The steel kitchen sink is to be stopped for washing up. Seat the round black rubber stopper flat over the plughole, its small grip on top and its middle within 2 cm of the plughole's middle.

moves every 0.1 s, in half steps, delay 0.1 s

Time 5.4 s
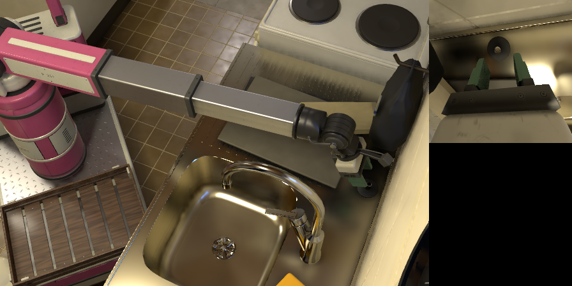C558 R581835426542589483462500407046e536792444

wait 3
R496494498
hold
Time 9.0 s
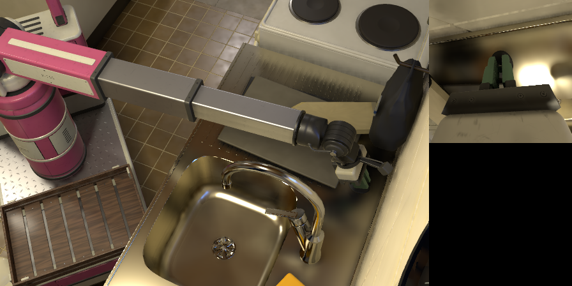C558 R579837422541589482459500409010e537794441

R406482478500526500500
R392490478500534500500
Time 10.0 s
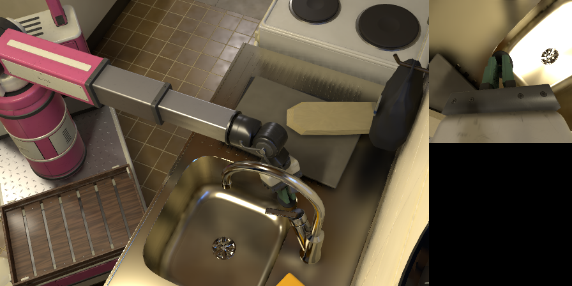C558 R528842414523589460413500450010e496798445

R398542476500540500500
R398548472500538500500
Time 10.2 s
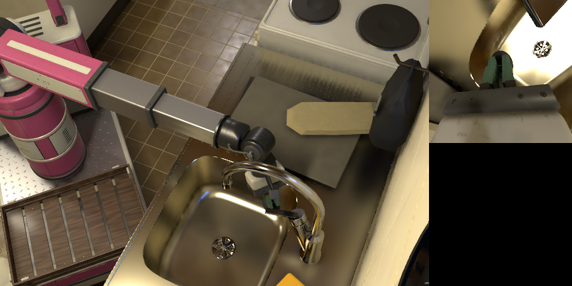C558 R517846412517589458407500463010e488801445

R398554470500536500500
R402560474500528500500
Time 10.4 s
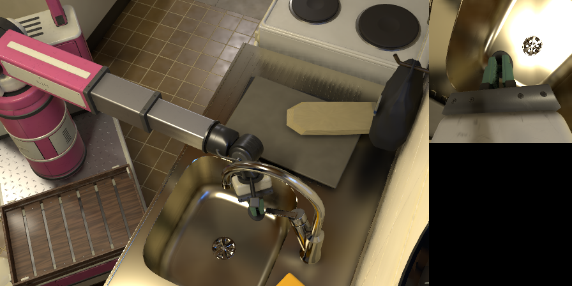C558 R507851409511589456403500476010e481806444

R408566478500522502500
R420570486
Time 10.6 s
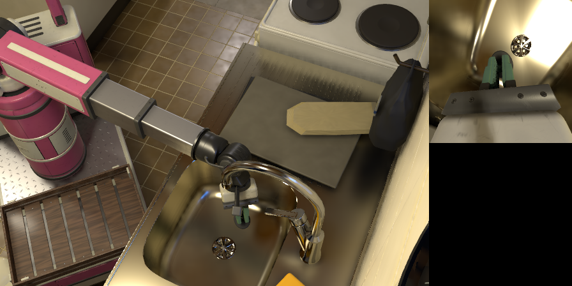C558 R497858407507589455401500485010e474812442

R434570490500504500500
R454558492
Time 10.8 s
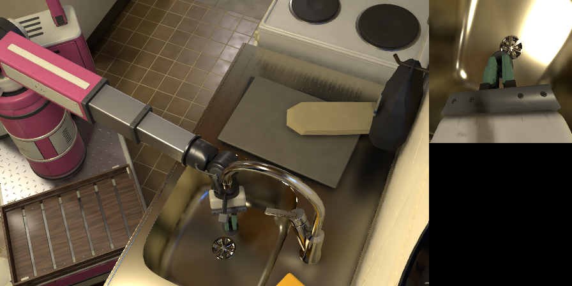C558 R489866406505589454401500489010e467818441

R474540494
R488522498
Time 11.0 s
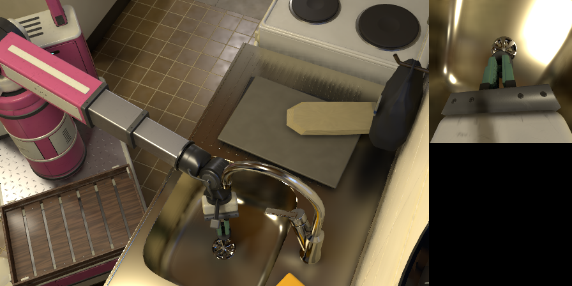C558 R485872405505589454401500489010e462824441

R496506498
hold
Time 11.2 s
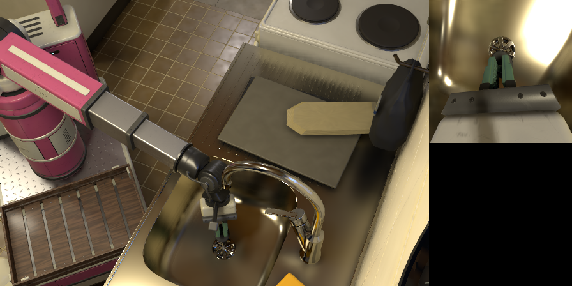C558 R484874405505589454401500489010e461827441

hold
R500508490
R502522480
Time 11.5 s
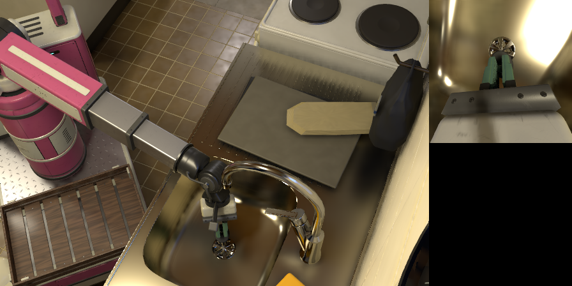C558 R484874405505589454401500489010e461827441

R502534474502500500500
R502540474
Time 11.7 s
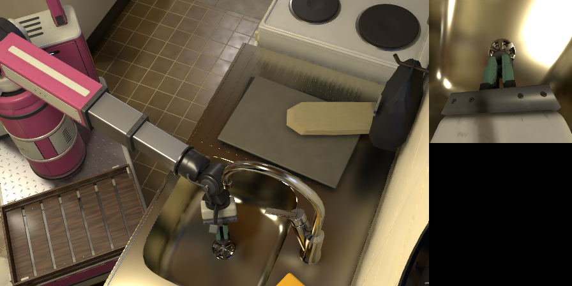C558 R485876403505589454401500489010e461829439

R502534482
R502524490
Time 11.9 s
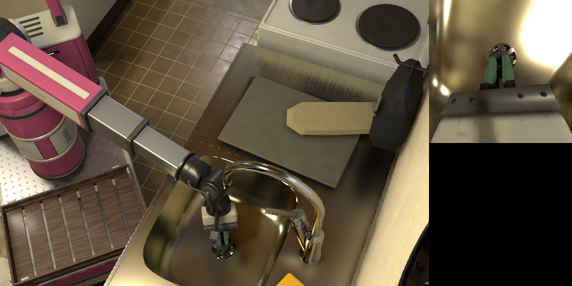C558 R485880400505589455401500489010e462832436

R500516496
R500514498
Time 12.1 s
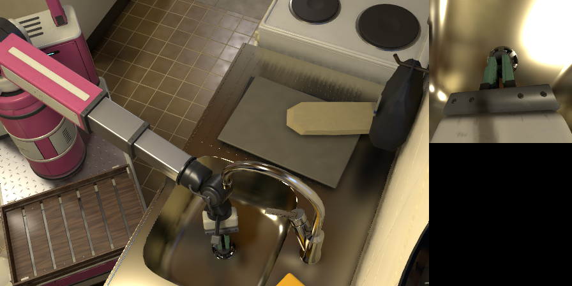C558 R485883399505589455401500489010e462835435

hold
hold
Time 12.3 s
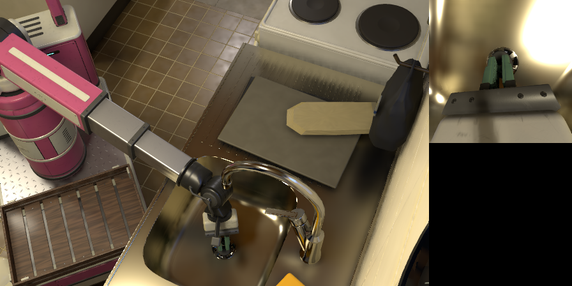C558 R485885399505589455401500489010e462836435

R498500500
R498498500500500500530
R498496500
hold
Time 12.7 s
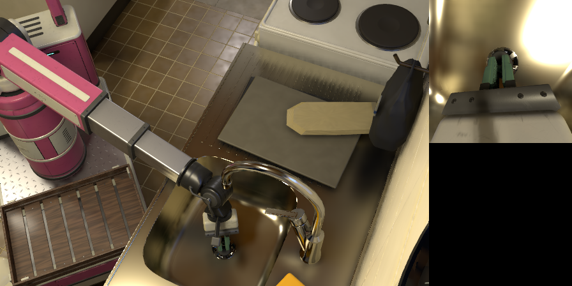C558 R485885399505589455401500489010e462836435

hold
R500498498
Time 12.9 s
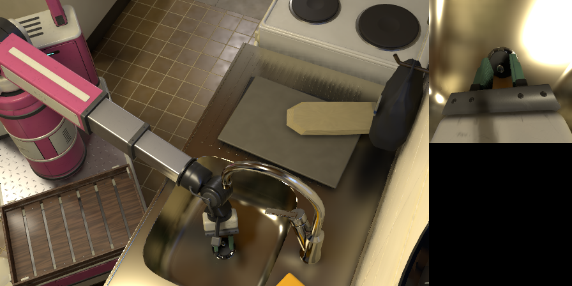C558 R485884399505589455401500489040e462836435

hold
R500494500
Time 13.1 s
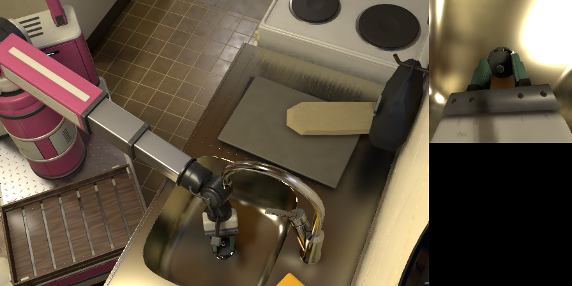C558 R485884399505589455401500489040e462836435

R498478502
R494460502500500500513
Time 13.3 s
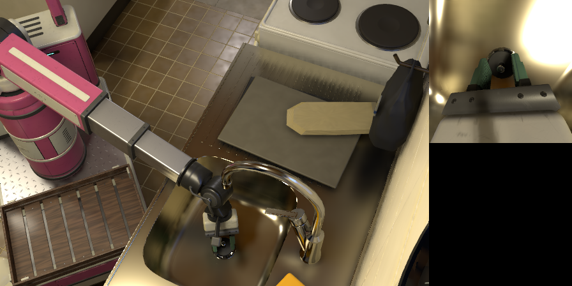C558 R485884399505589455401500489040e462836435

R484436508498500500500
R476418516492500498526
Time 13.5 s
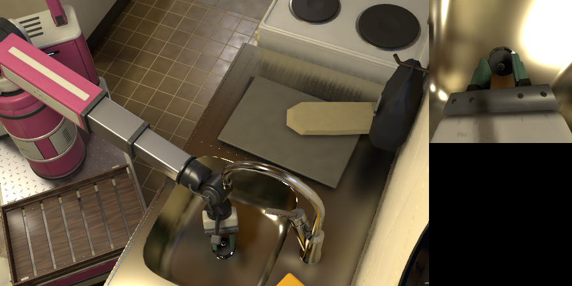C558 R485881399505589455401500489040e462833436

R466406522482500498500
R460404526474500496512
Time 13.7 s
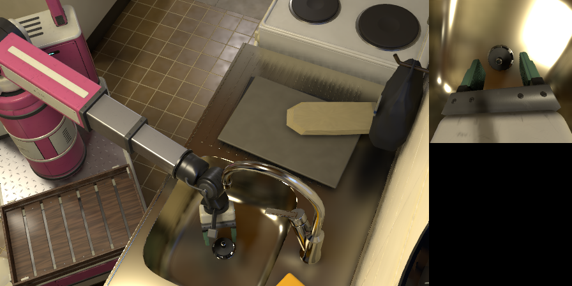C558 R483873401505588453401500489066e459826438

R458400526470500496500
R460398524468500496513
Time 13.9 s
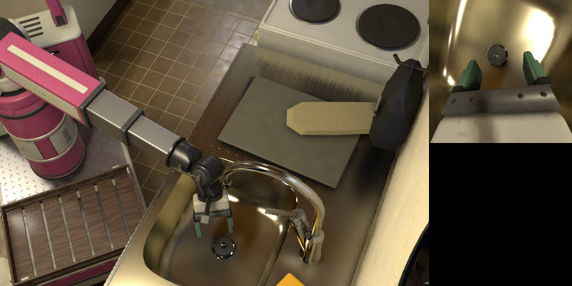C558 R479863404506584445401500489078e455820444

R464406520470500496500
R470416518474500496503
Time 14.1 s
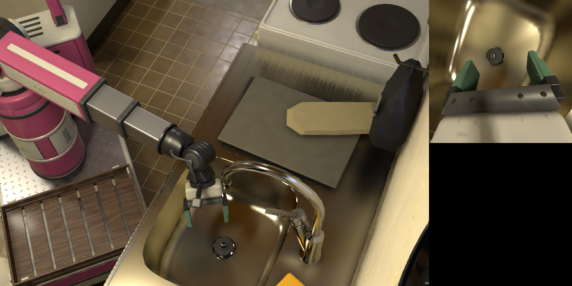C558 R475853406507577437401500489091e450814451

R476434514482502498500
R482454510490502500500
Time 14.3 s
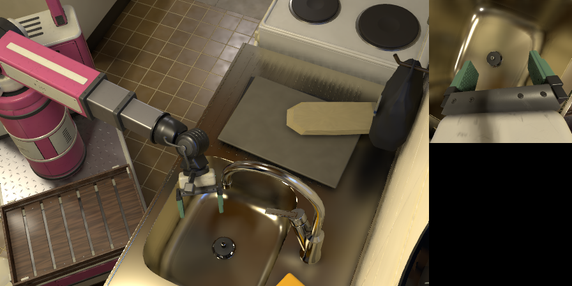C558 R472844408508571430401500489094e446809456

R490478504496500500500
hold
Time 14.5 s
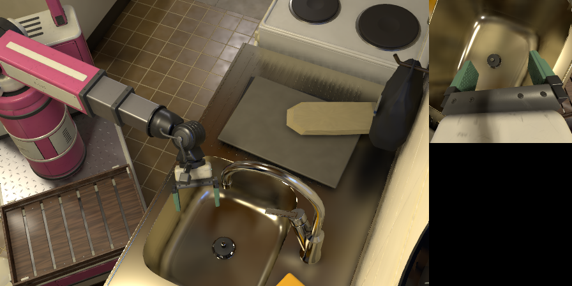C558 R470839410508568427401500489094e444806458

hold
R500498498
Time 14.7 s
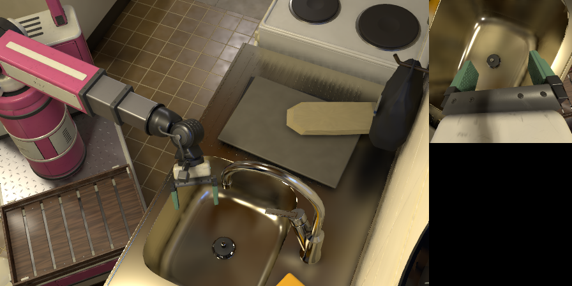C558 R470838410508567427401500489094e444805459

hold
hold
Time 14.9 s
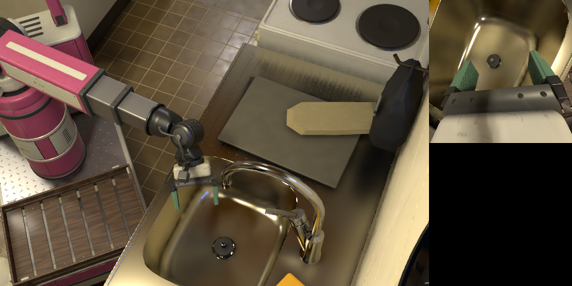C558 R470838410508567427401500489094e444805459

hold
hold
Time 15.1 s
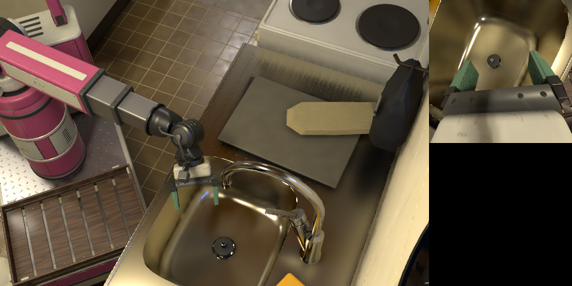C558 R470838410508567427401500489094e444805459

hold
hold
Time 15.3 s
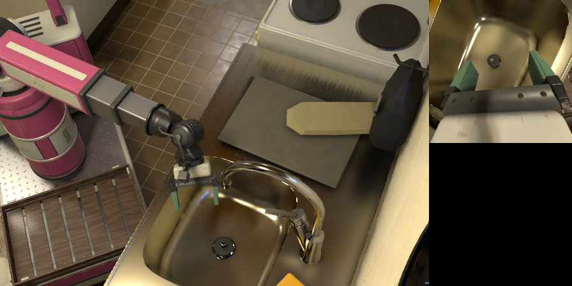C558 R470838410508567427401500489094e444805459

done
